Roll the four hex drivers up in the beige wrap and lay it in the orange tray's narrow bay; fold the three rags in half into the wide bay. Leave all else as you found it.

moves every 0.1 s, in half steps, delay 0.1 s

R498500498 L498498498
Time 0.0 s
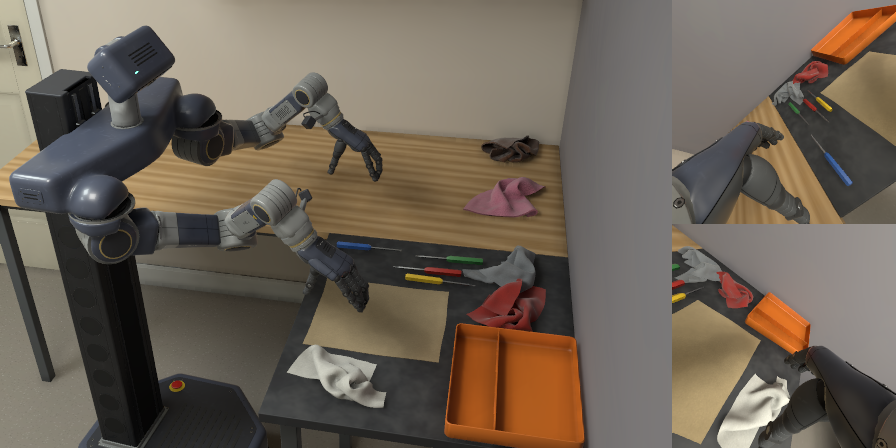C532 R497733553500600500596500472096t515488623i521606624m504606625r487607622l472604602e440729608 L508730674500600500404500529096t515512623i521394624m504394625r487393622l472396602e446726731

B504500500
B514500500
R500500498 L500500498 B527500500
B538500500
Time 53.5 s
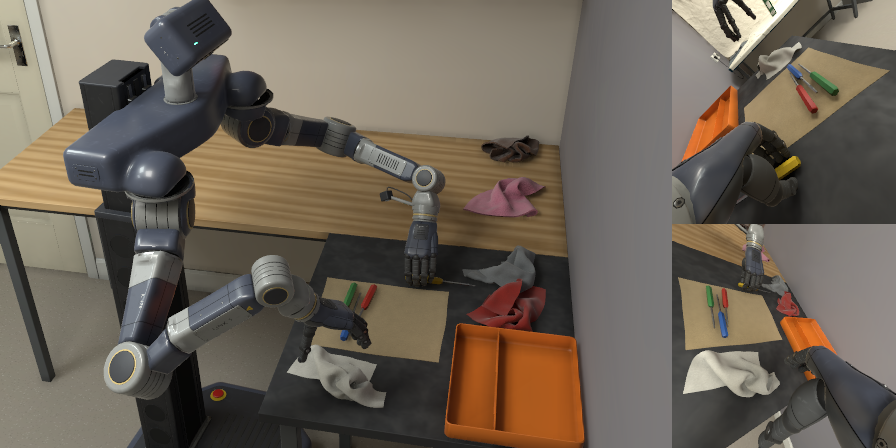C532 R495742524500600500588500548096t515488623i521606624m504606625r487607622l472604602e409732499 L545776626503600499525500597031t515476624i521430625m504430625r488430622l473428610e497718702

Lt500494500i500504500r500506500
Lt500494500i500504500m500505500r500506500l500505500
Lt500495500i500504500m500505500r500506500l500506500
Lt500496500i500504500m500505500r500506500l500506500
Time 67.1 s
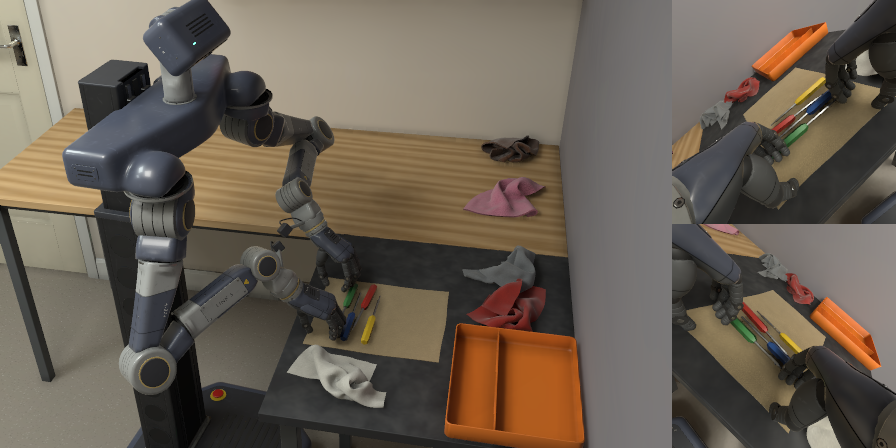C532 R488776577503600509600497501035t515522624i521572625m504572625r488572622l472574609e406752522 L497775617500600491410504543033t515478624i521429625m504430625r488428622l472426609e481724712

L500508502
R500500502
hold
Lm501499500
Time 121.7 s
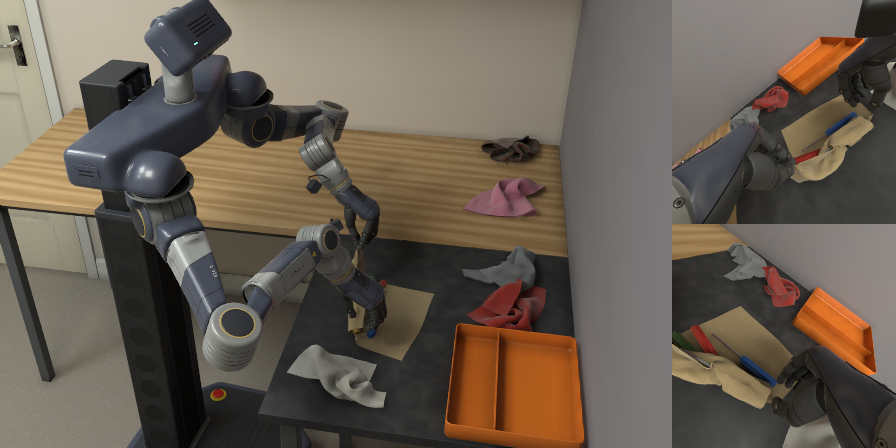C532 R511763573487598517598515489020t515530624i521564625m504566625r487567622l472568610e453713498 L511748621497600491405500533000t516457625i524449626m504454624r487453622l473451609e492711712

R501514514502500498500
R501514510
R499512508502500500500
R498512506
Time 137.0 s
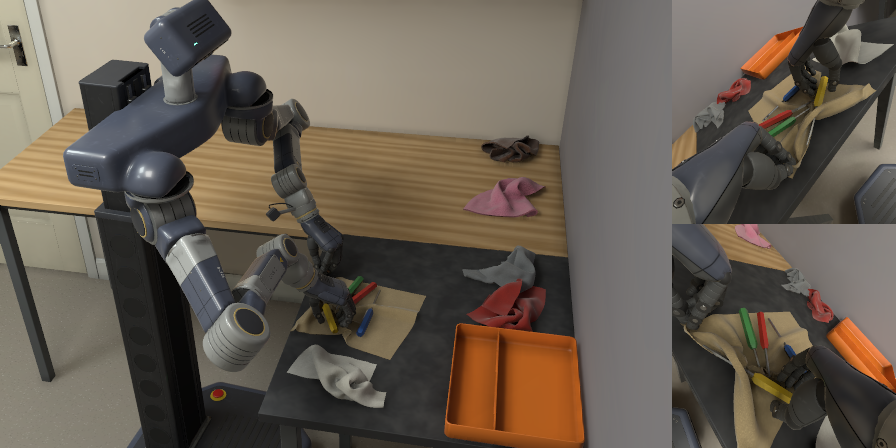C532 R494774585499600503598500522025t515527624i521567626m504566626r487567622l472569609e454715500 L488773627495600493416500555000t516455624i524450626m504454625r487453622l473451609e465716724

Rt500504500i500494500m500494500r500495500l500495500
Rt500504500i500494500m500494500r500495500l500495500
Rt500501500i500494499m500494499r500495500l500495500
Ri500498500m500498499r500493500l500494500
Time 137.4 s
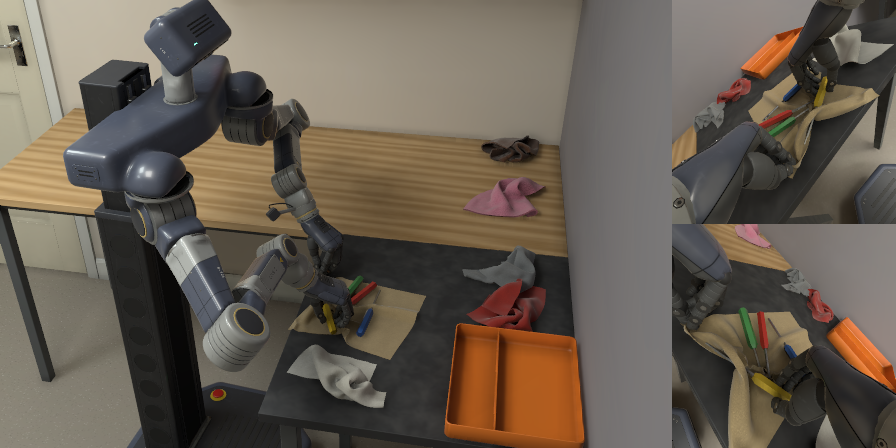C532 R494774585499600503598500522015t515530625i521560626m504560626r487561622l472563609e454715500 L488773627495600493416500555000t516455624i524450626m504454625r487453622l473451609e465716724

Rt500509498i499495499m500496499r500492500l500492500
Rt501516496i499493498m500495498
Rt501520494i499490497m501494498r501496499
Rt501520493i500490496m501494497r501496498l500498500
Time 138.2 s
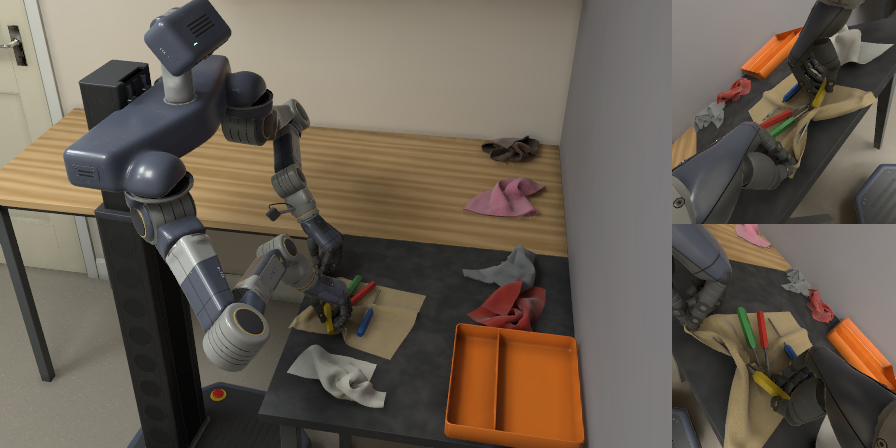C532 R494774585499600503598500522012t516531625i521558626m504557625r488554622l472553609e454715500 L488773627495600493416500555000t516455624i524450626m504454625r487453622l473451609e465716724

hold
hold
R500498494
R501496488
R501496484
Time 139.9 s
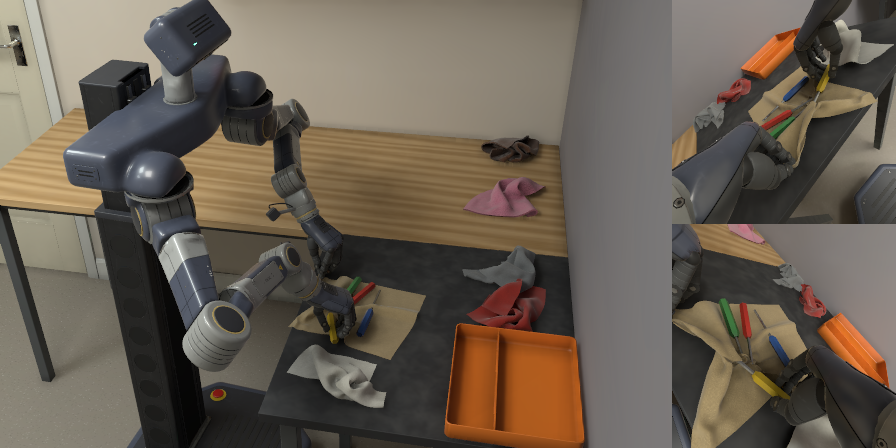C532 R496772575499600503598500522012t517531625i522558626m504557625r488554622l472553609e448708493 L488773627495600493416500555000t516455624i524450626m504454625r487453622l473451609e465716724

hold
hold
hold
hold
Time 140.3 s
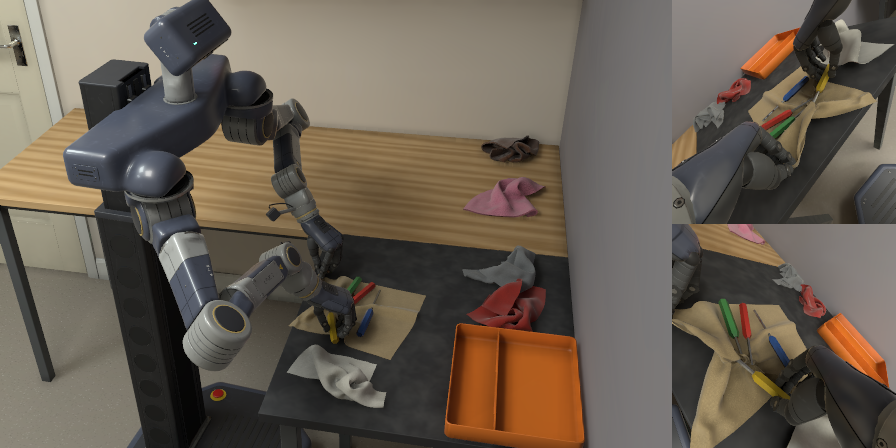C532 R496772575499600503598500522012t517531625i522558626m504557625r488553622l472553609e448708493 L488773627495600493416500555000t516455624i524450626m504454625r487453622l473451609e465716724

hold
hold
hold
hold
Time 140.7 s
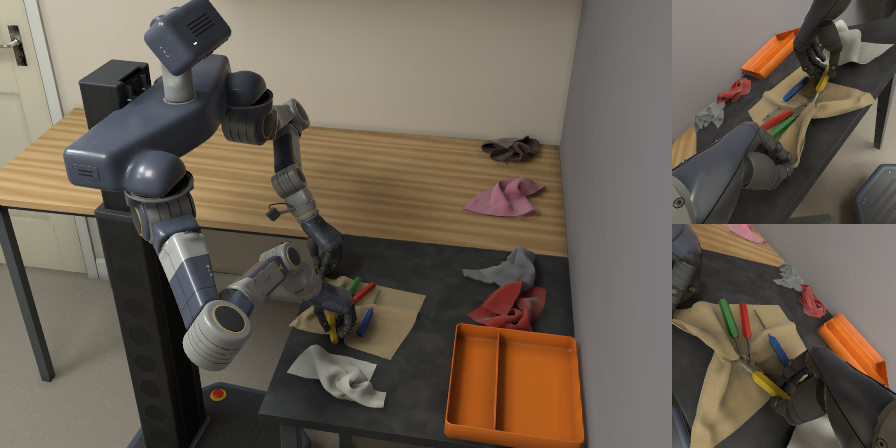C532 R496772575499600503598500522012t517531625i522558626m504557625r488553622l472553609e448708493 L488773627495600493416500555000t516455624i524450626m504454625r487453622l473451609e465716724

hold
hold
hold
hold
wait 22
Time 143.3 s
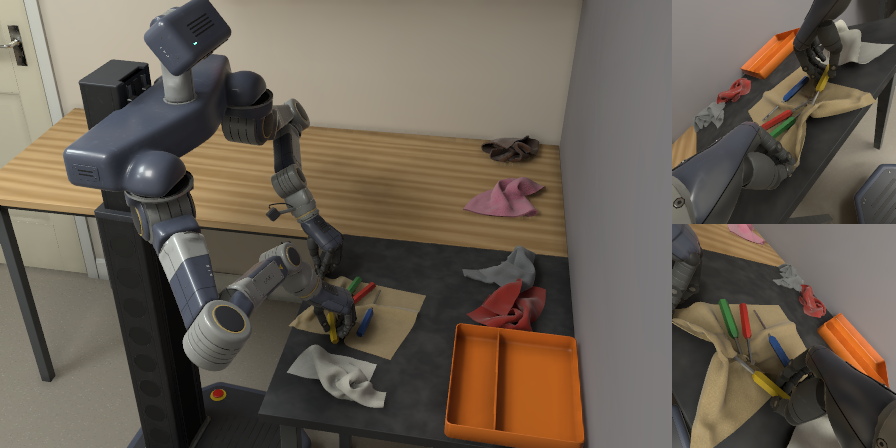C532 R496772575499600503598500522012t517531625i522558626m504557625r488553622l472553609e448708493 L488773627495600493416500555000t516455624i524450626m504454625r487453622l473451609e465716724

hold
hold
hold
hold
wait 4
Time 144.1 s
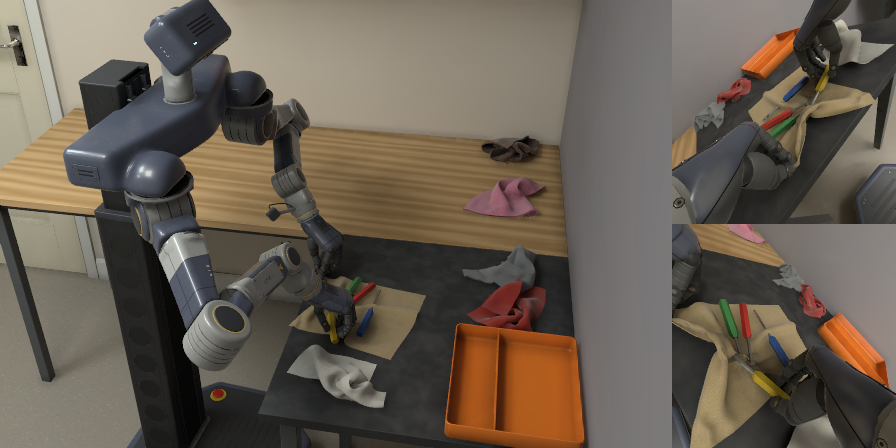C532 R496772575499600503598500522012t517531625i522558626m504557625r488553622l472553609e448708493 L488773627495600493416500555000t516455624i524450626m504454625r487453622l473451609e465716724

hold
hold
hold
R499494492
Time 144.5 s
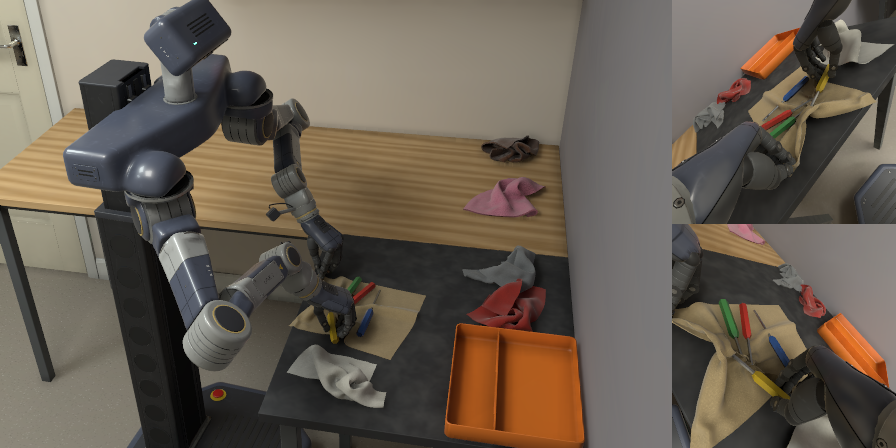C532 R496772575499600503598500522012t517531625i522558626m504557625r488553622l472553609e448708493 L488773627495600493416500555000t516455624i524450626m504454625r487453622l473451609e465716724

R501490486
R501490484
R501490482
R501490484m500498500
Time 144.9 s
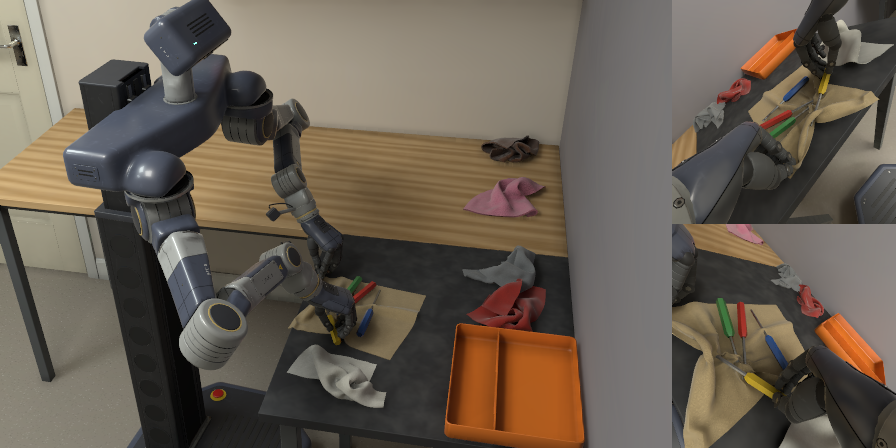C532 R496771573499600503598500522000t517542622i521552624m504553624r488552621l472553609e446706491 L488773627495600493416500555000t516455624i524450626m504454625r487453622l473451609e465716724

R501490486
R501490484t499496503i500500502m500499502r499500501
R503490484t499497503
R501490486t499499502i500497500r500500501
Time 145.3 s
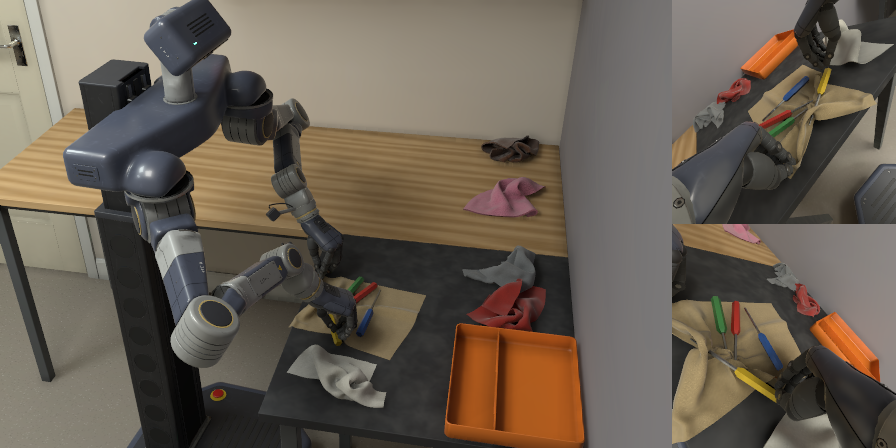C532 R497769569499600503598500522000t516542622i521553625m504551624r488551621l472553609e443702489 L488773627495600493416500555000t516455624i524450626m504454625r487453622l473451609e465716724

R501490484t500503501i500497500
R501494488t500504499i500496499m500499500
Rt501511496i499492497m500496499
Rt502514494i499491496m500496498
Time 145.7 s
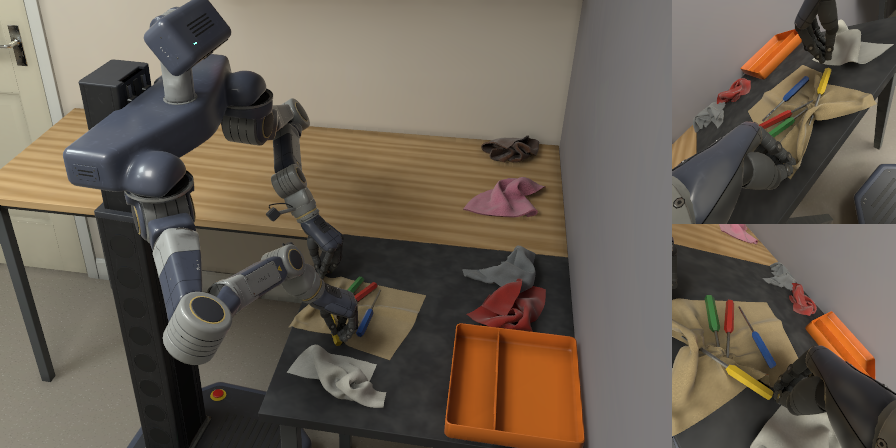C532 R498767566499600503598500522000t515541625i521552626m504551625r488551622l472553609e441699488 L488773627495600493416500555000t516455624i524450626m504454625r487453622l473451609e465716724

Rt501505498i499496498m500499499
Rt501503499i500497499
R498500502t501502499i500498499m500501500r500501500
R498502506t501496501i500504501m500507501r499507500l500506501
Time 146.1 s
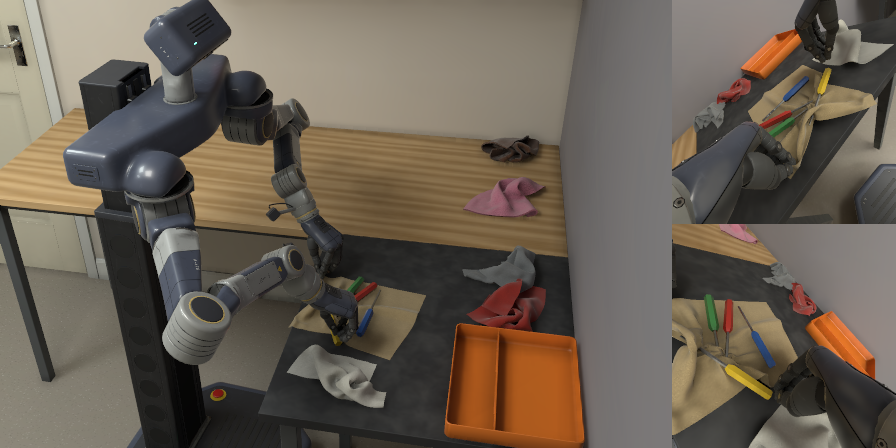C532 R498767566499600503598500522000t515542624i521551625m504550625r488551622l472553609e441699488 L488773627495600493416500555000t516455624i524450626m504454625r487453622l473451609e465716724

R497502510t500487501i500515502m500512501r500511500l499510501
R497504512t500484500i500511499m500516500r500513500l500513500
R497504514i500512499m500512500l499511499
R497504512r500508500l501508499
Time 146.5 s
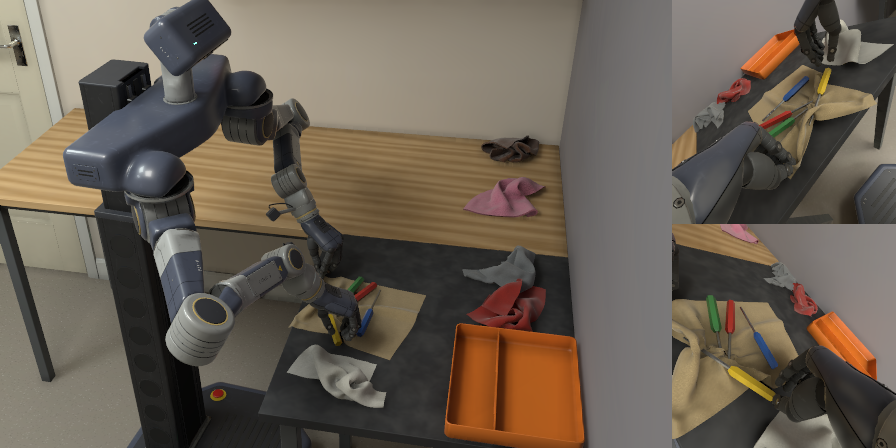C532 R498768568499600503598500522016t515531625i521562626m504562625r487562622l471563610e442701489 L488773627495600493416500555000t516455624i524450626m504454625r487453622l473451609e465716724

R497504510l501505500
R495504512
R495502510
R498500506
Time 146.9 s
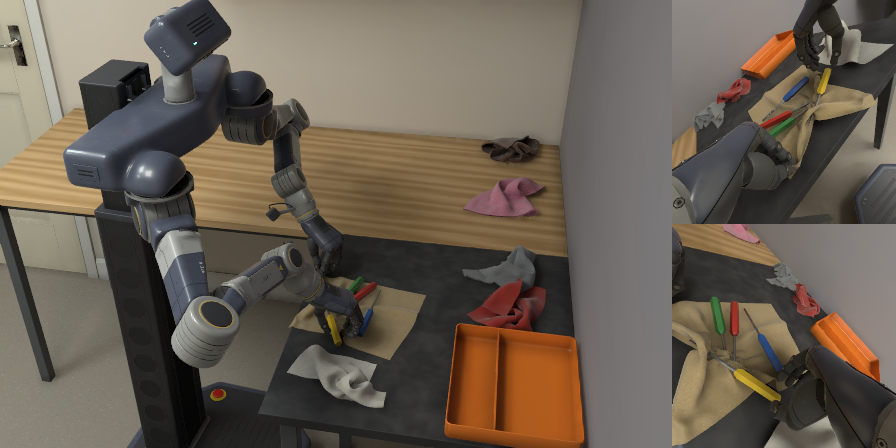C532 R497769570499600503598500522028t515525624i521568626m504568625r487569622l472571609e444703490 L488773627495600493416500555000t516455624i524450626m504454625r487453622l473451609e465716724

hold
hold
R498504500496502498500
R496510502494506498500
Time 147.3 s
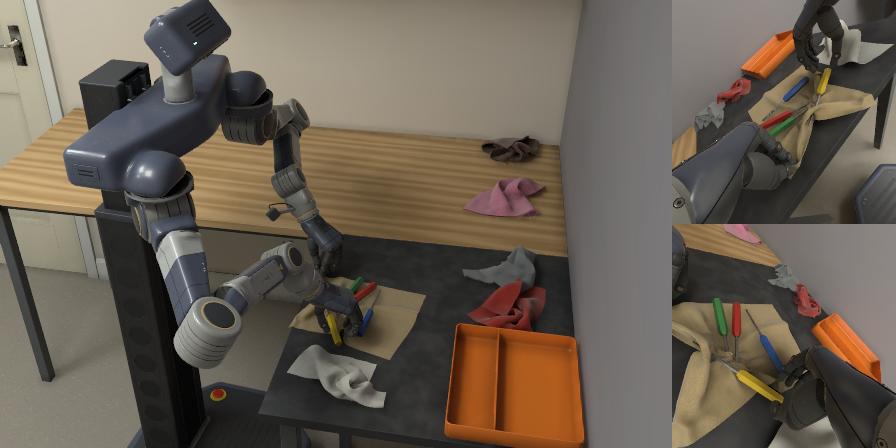C532 R497769571499600503598500522028t515525624i521569626m504568625r487570622l472572609e445704490 L488773627495600493416500555000t516455624i524450626m504454625r487453622l473451609e465716724

R496512506494506498500
R498510504494504498500
R498510502
R498512500
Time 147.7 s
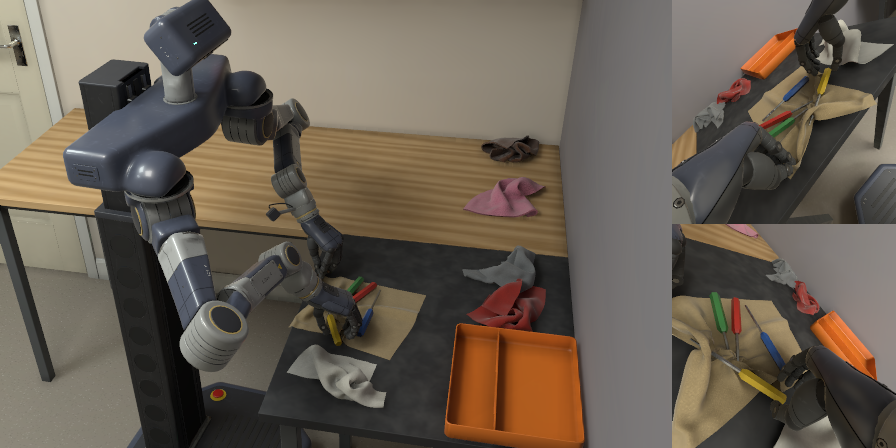C532 R497772571501600499598499518028t515525624i521569626m504568625r487570622l472572609e447708492 L488773627495600493416500555000t516455624i524450626m504454625r487453622l473451609e465716724

R498512500
R498510500
R498510500
R498510500
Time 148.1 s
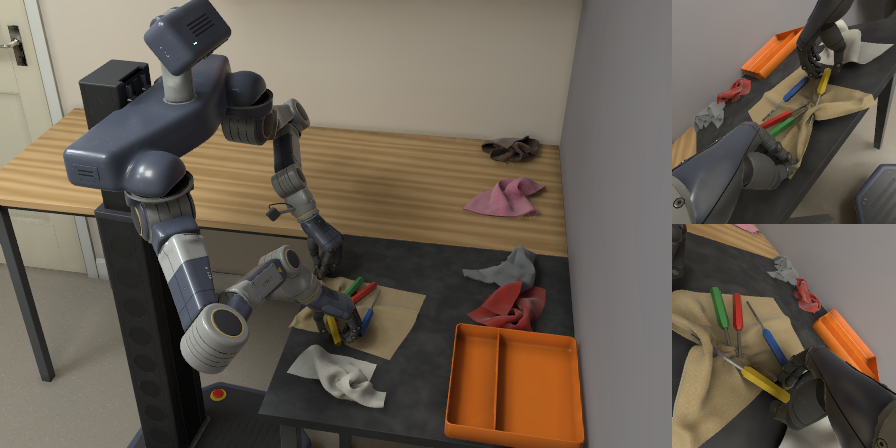C532 R497774571501600498598499518028t515525624i521569626m504568625r487570622l472572609e446710493 L488773627495600493416500555000t516455624i524450626m504454625r487453622l473451609e465716724

R498506500
hold
hold
Rt500504501i500494500m500495500r500495500l500495500
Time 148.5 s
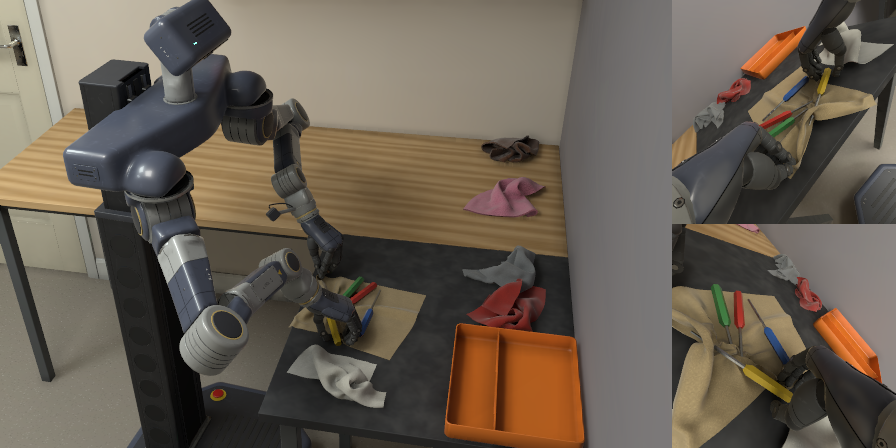C532 R497776571501600498598499518028t515525624i521569626m504568625r487570622l472572609e446711493 L488773627495600493416500555000t516455624i524450626m504454625r487453622l473451609e465716724

hold
Rt500504500i500494500m500495500r500494500l500495500
Rt500505500i500494500m500495500r500494500l500494500
Rt500505500i500494500m500495500r500494500l500494500
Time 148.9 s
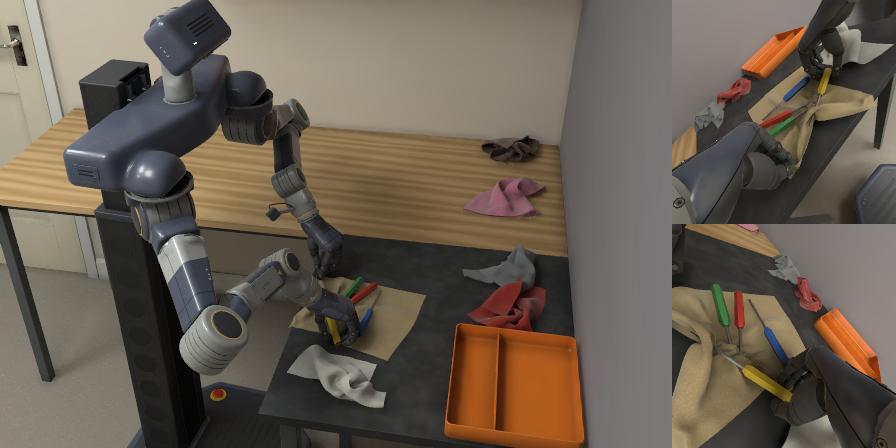C532 R497776571501600499598499518020t515529625i521563626m504564625r487564622l472567609e446711493 L488773627495600493416500555000t516455624i524450626m504454625r487453622l473451609e465716724

Rt500505500i500493500m500494500r500494500l500494500
Rt501508498i499494498m500497499r500493500l500493500
Rt502523492i499486495m500493497r500493500l500493500
R498502500t504535485i498480492m500489495l501494500
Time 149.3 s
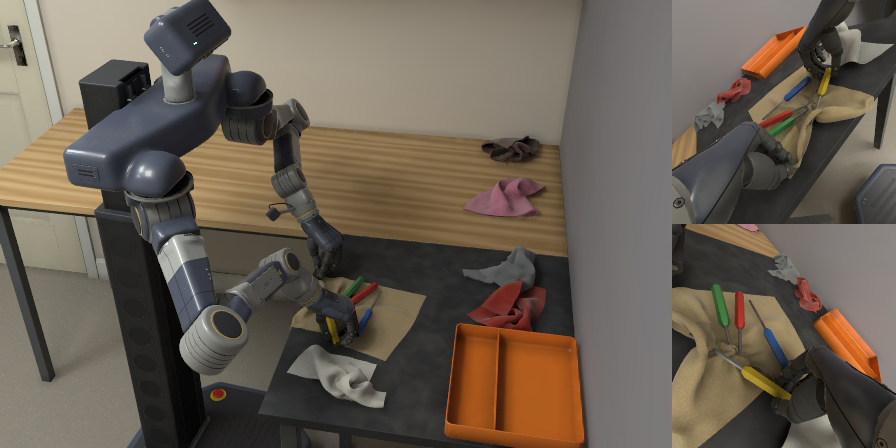C532 R497776571501600499598499518015t515530625i522559627m504560626r487558622l472560609e446710493 L488773627495600493416500555000t516455624i524450626m504454625r487453622l473451609e465716724

Rt504538483i498478491m500488495
Rr500498499
hold
Ri504476490m502487494r500498500
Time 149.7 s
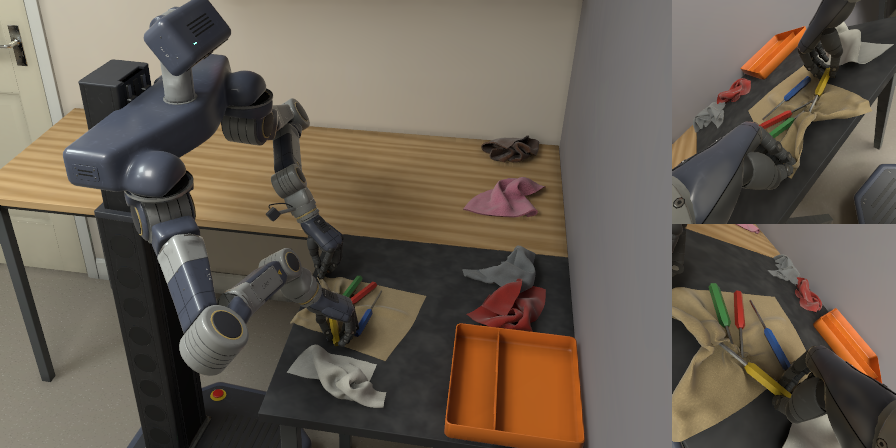C532 R497776571501600499598499518011t515533625i516560626m503560626r487552622l473553610e446711493 L488773627495600493416500555000t516455624i524450626m504454625r487453622l473451609e465716724

Rt505537482l500499500
hold
hold
hold
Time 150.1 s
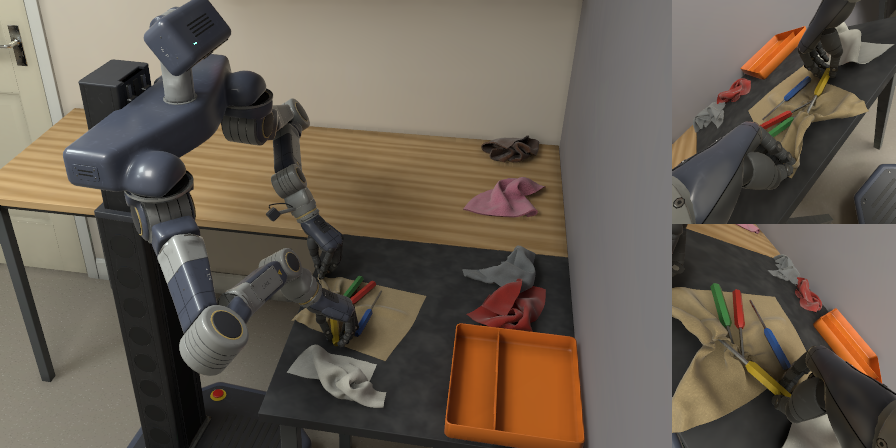C532 R497776571501600499598499518011t515533625i515560626m504559626r487551622l473552610e446711493 L488773627495600493416500555000t516455624i524450626m504454625r487453622l473451609e465716724

R501498492e502486496
R501496486e497482492
R501494484
R501494484
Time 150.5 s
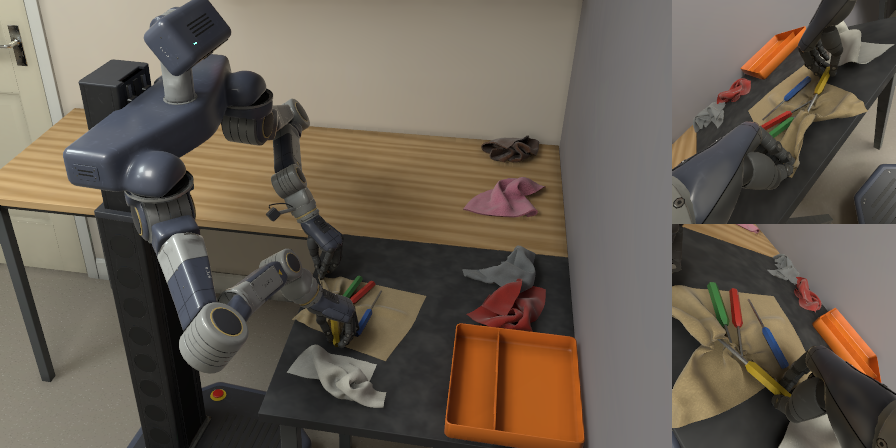C532 R497775570501600499598499518011t516533625i515560626m504559626r487551622l473552610e446708492 L489773627495600493416500555000t516455624i524450626m504454625r487453622l473451609e465716724

R503494482
R504494480
R504494480
R506496478
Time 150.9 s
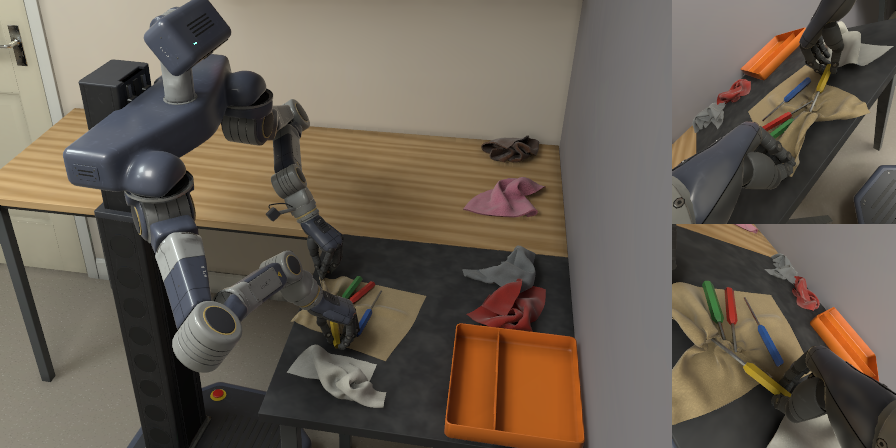C532 R497774568501600499598500519011t516533625i516560626m504559626r487551622l473552610e444706491 L488773627496600493416500555000t516454624i524448626m504454625r487453622l473451609e465716724

R506496478498502500500
R504494478
R501494486
R501494486
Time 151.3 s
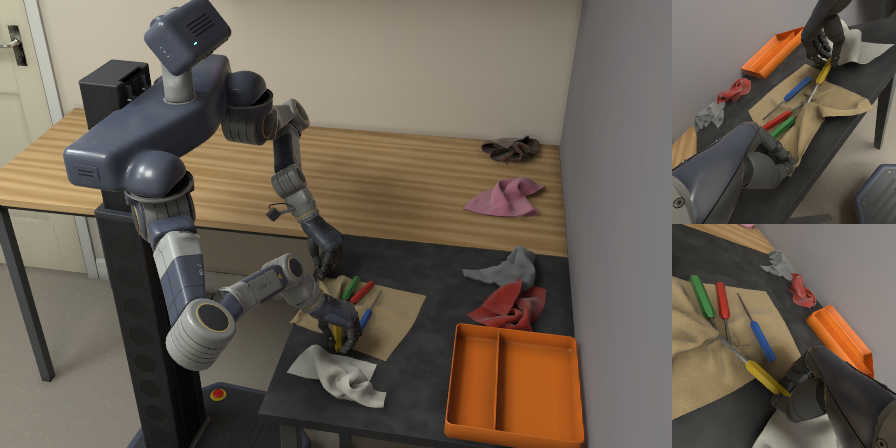C532 R498774564500600498598500518011t517534625i516560626m504559626r487550622l473552610e441703489 L488773627495600493416500555000t516454623i524448626m504453625r487453622l473451609e465716724

R501494486
R501496488
R501496488
R501496486
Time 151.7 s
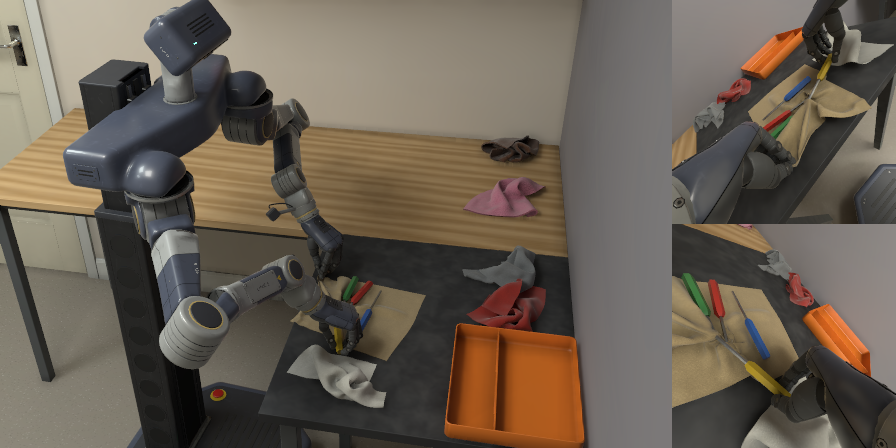C532 R499773561500600499598500518011t516533625i516560626m504559626r487550622l473552610e439701488 L488773627495600493416500555000t516454623i524448626m504453625r487453622l473451609e465716724

R501494486
R501496486
hold
hold
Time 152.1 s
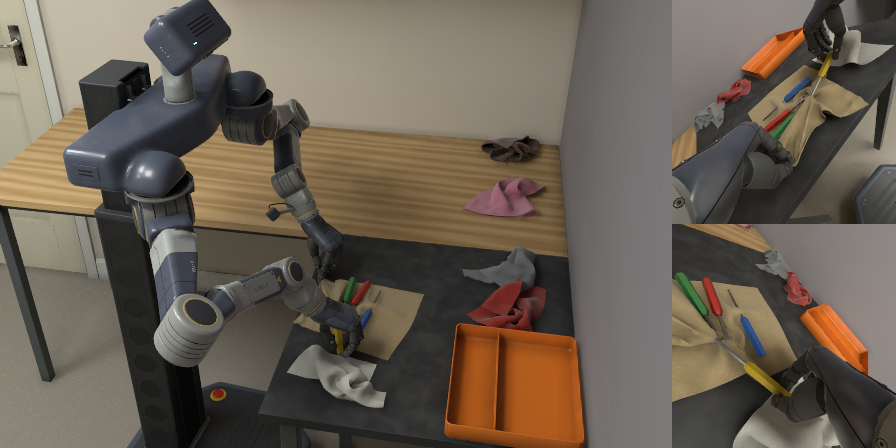C532 R499772559500600499598500518011t517533625i516560626m504559626r487550622l473552610e438699487 L488773627495600493416500555000t516454623i524448626m504453625r487453622l473451609e465716724

hold
R500498496
hold
hold
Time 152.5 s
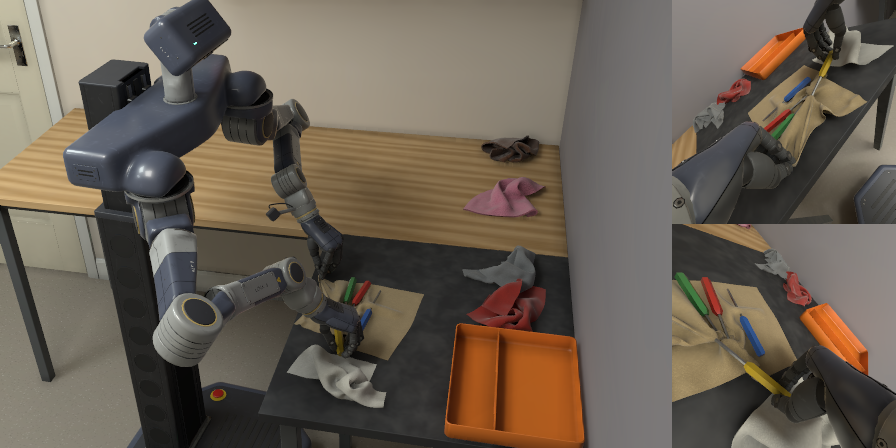C532 R499772558500600499598500518011t517533625i516560626m504559626r487550622l473552610e437699487 L488773627495600493416500555000t516454623i524448626m504453625r487453622l473451609e465716724

hold
hold
hold
hold
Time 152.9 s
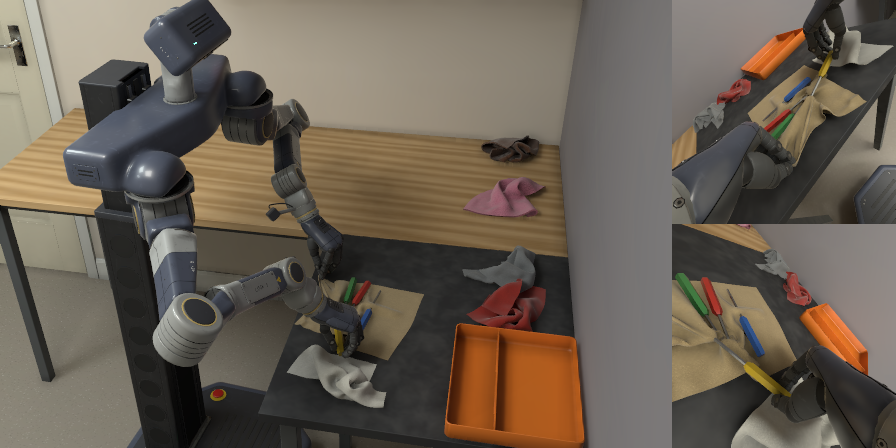C532 R499772558500600499598500518011t517533625i516560626m504559626r487550622l473552610e438699487 L488773627495600493416500555000t516454623i524448626m504453625r487453622l473451609e465716724

hold
hold
hold
hold
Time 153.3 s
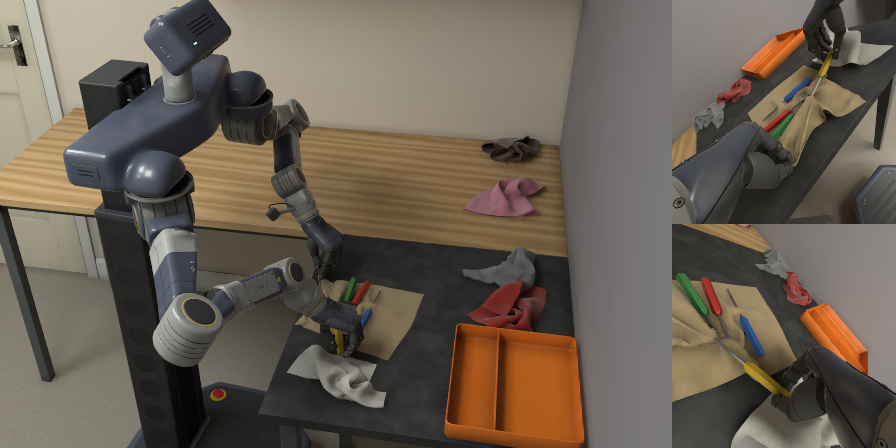C532 R499772558500600499598500518011t517533625i516560626m504559626r487550622l473552610e438699487 L488773627495600493416500555000t516454623i524448626m504453625r487453622l473451609e465716724

hold
hold
hold
hold
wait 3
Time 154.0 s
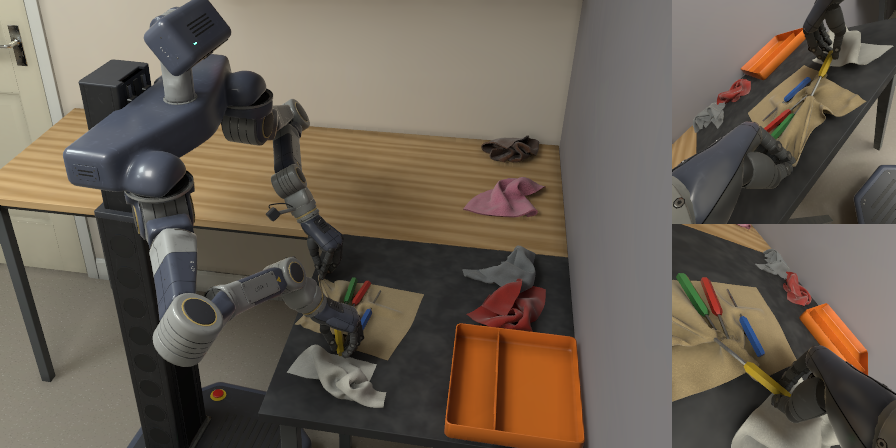C532 R499772558500600499598500518011t517533625i516560626m504559626r487550622l473552610e437699487 L488773627495600493416500555000t516454623i524448626m504453625r487453622l473451609e465716724

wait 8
Rt502537482r500499500
hold
hold
hold
hold
hold
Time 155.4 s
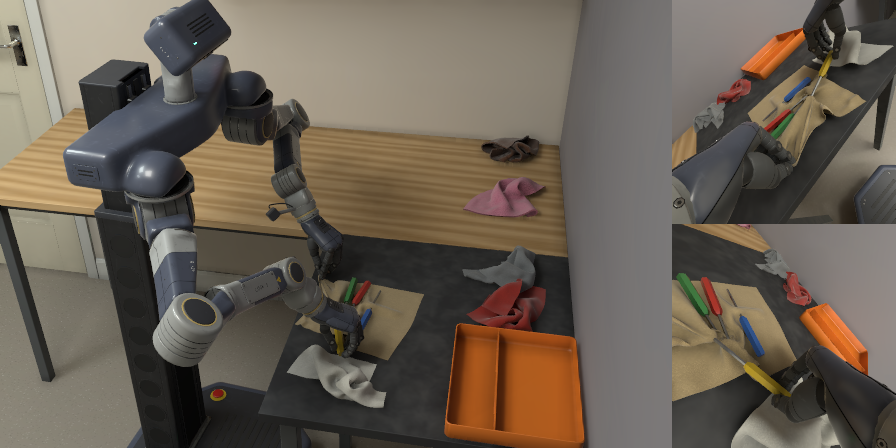C532 R499772558500600499598500518011t516533625i516560626m504559626r487550622l473552610e437699487 L488773627495600493416500555000t516454623i524448626m504453625r487453622l473451609e465716724

hold
hold
hold
hold
hold
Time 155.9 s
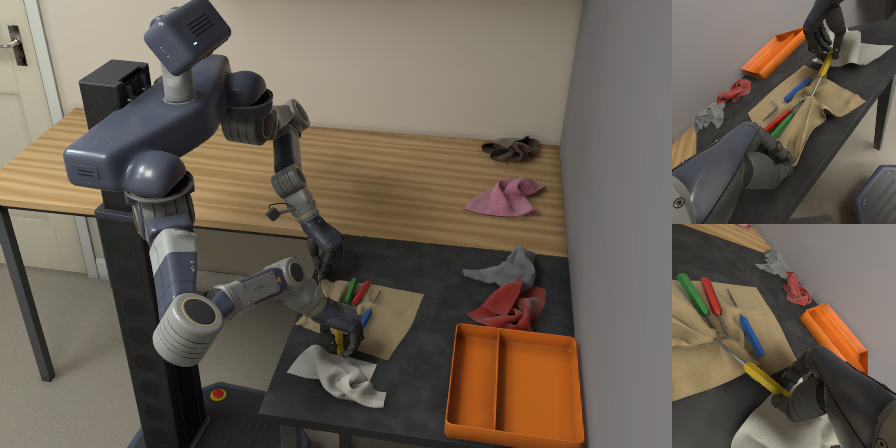C532 R499772558500600499598500518011t516533625i516560626m504559626r487550622l473552610e437699487 L488773627495600493416500555000t516454623i524448626m504453625r487453622l473451609e465716724

hold
hold
hold
hold
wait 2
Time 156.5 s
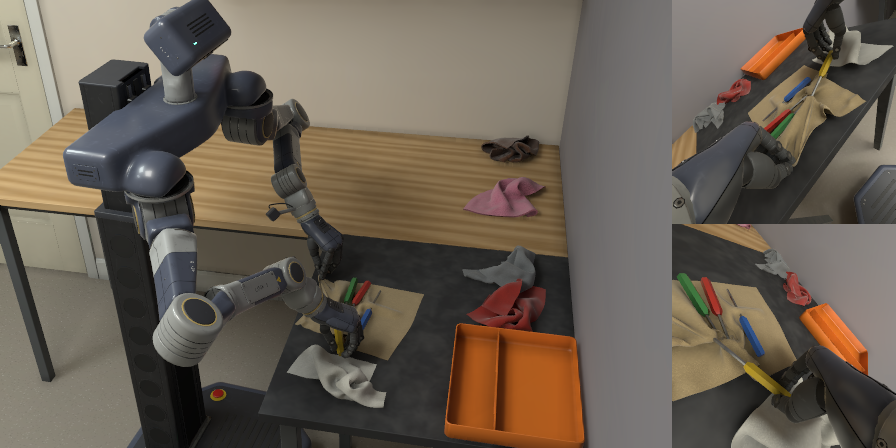C532 R499772558500600499598500518011t516533625i516560626m504559626r487550622l473552610e437699487 L488773627495600493416500555000t516454623i524448626m504453625r487453622l473451609e465716724

hold
hold
hold
hold
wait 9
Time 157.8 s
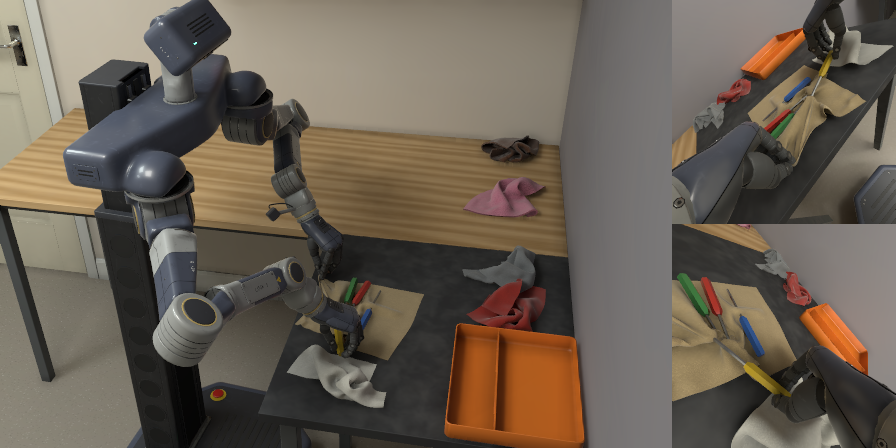C532 R499772558500600499598500518011t516533625i516560626m504559626r487550622l473552610e437699487 L488773627495600493416500555000t516454623i524448626m504453625r487453622l473451609e465716724

hold
hold
hold
hold
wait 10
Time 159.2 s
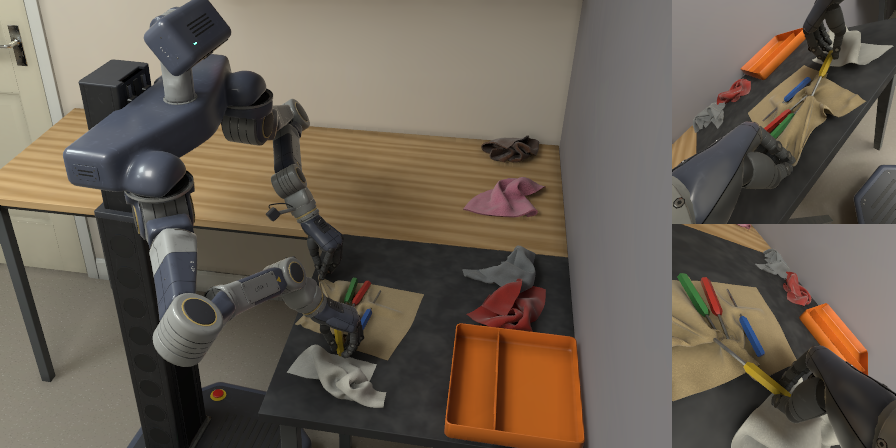C532 R499772558500600499598500518011t516533625i516560626m504559626r487550622l473552610e437699487 L488773627495600493416500555000t516454623i525448626m504453625r487453622l473451609e465716724

hold
hold
hold
hold
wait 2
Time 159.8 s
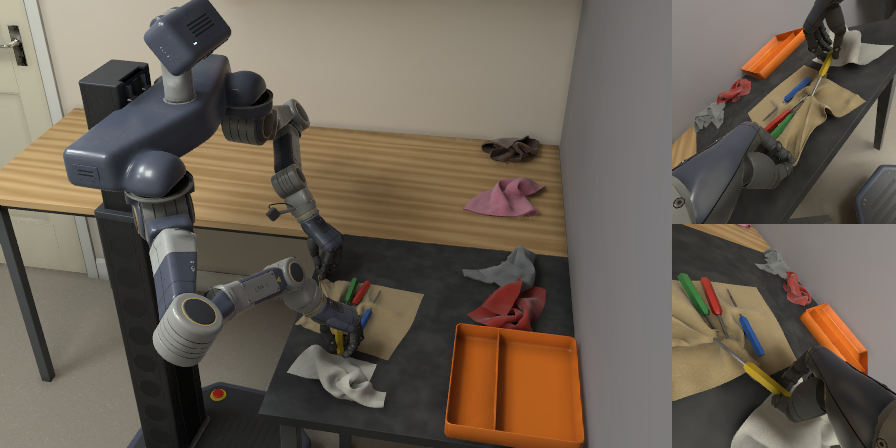C532 R499772558500600499598500518011t516533625i516560626m504559626r487550622l473552610e437699487 L488773627495600493416500555000t516454623i525447626m504453625r487453622l473451609e465716724

hold
hold
hold
hold
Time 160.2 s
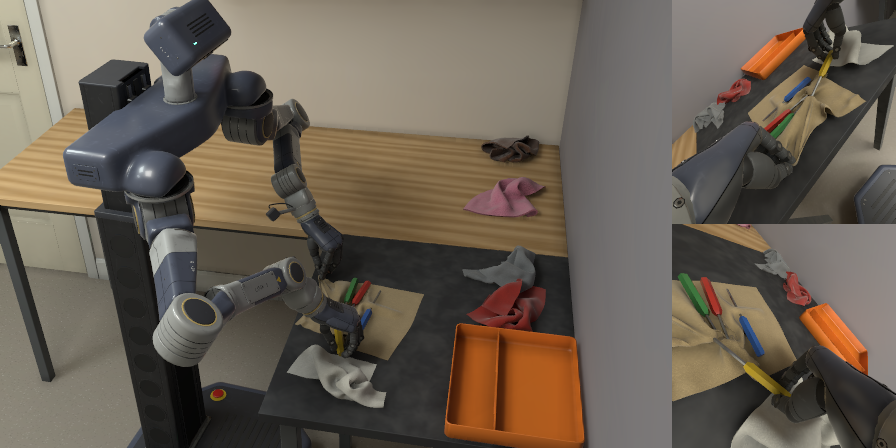C532 R499772558500600499598500518011t516533625i516560626m504559626r487550622l473552610e437699487 L488773627495600493416500555000t516454623i525447626m504453625r487453622l473451609e465716724

hold
hold
hold
hold
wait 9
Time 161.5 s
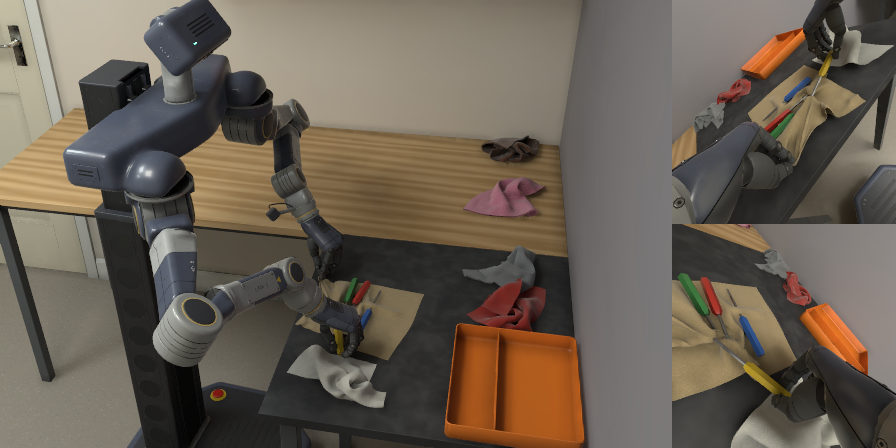C532 R499772558500600499598500518011t516533625i516560626m504559626r487550622l473552610e437699487 L488773627495600493416500555000t516454623i525447626m504453625r487453622l473451609e465716724

R500498496497500508500
R502496496497500516500t504541479i503473488m500486494
R504494496496502520500t504542478i503472488
R504492496494502520500e543458513
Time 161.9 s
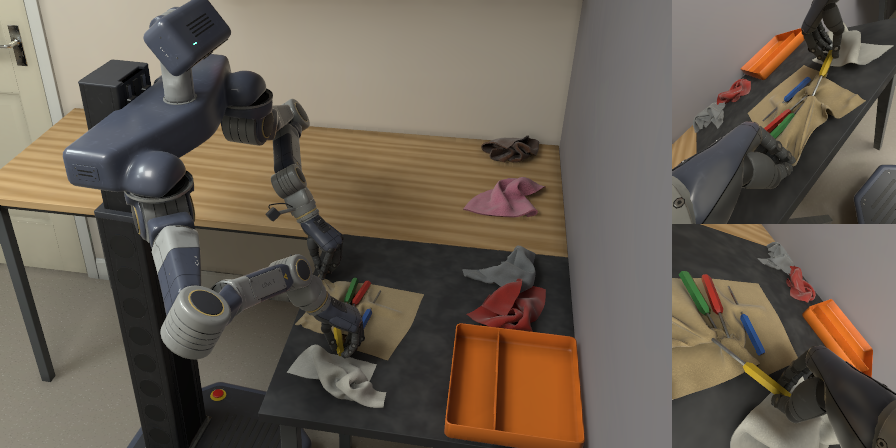C532 R499771558495600498598506519011t517534625i518560626m504559626r487550622l473552610e441696487 L488773627495600493416500555000t516454623i525447626m504453625r487453622l473451609e465716724

R502492498494500520500i498471487m502484493e541460515
R502492498496500520500e535464515
R502494496496502520500
R502494496496500520500
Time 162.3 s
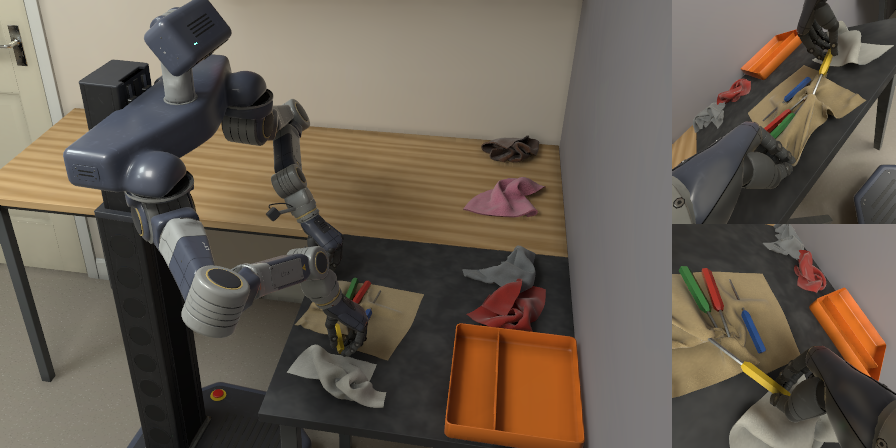C532 R500770558478597494596523518011t519534625i522560627m505560627r487549622l473552610e449687490 L488773627495600493416500555000t516454623i525447626m504453625r487453622l473451609e465716724

R502494498496500520500
R502494496496500520500
R502496496496500520500
R502496496494500520500i498470486
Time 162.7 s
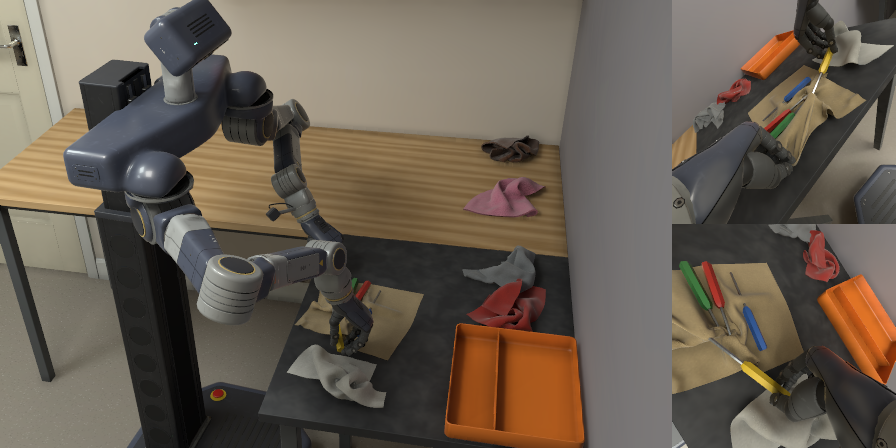C532 R500769558463593492591537517011t519534625i522560627m506559627r487549622l473552610e455684493 L489773627495600493416500555000t516454623i525447626m504453625r487453622l473451609e465716724

R502496496494500520500
R502494498496500520500
R502496496496500520500
R502496494496500520500
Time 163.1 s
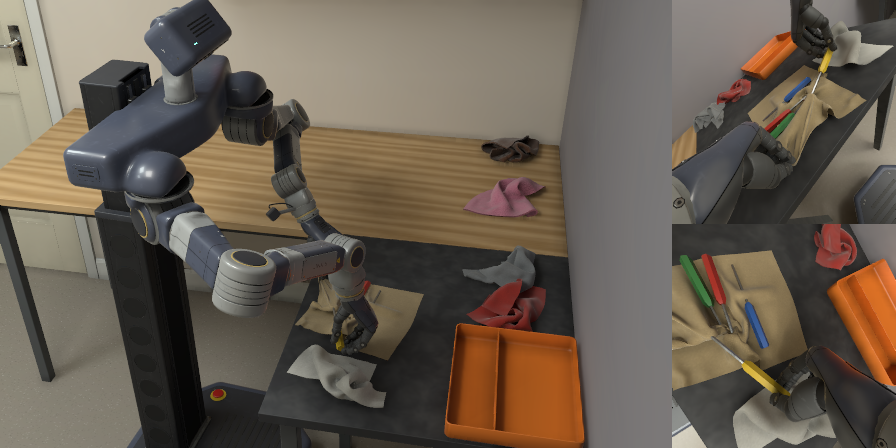C532 R500768558450586490585551516011t520534625i520560627m505559627r487549622l473552610e460683497 L489773627495600493416500555000t516454623i525447626m504453625r487453622l473451609e465716724

R502496494496502520500
R502498494494502520500e526500522
R502498494494500520500
R500498494496500520500
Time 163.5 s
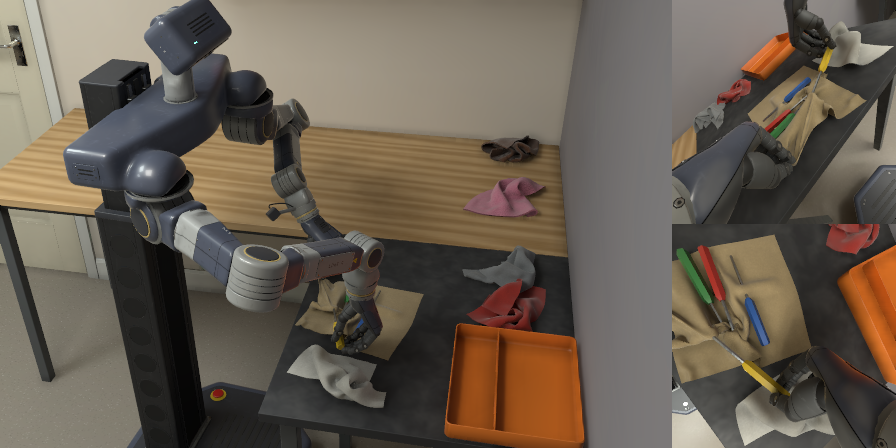C532 R500767557438577487576563514010t520534625i520560627m505559627r487549622l473552610e465684501 L488773627496600493416500555000t516454623i525447626m504453625r487453622l473451609e465716724

R500498494496500520500
R503498492497500518500
R500498494497500512500
Rt499541478m499486493
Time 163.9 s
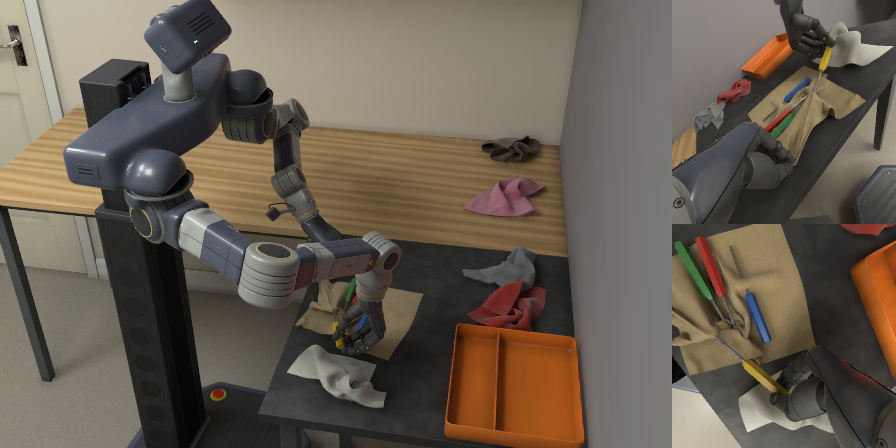C532 R500767557428568486567574512010t520534625i520560627m505559627r487549622l473552610e470685505 L489773627495600492416500555000t516453623i525447626m504453625r487453622l473451609e464715724

hold
hold
Rm501485492
hold
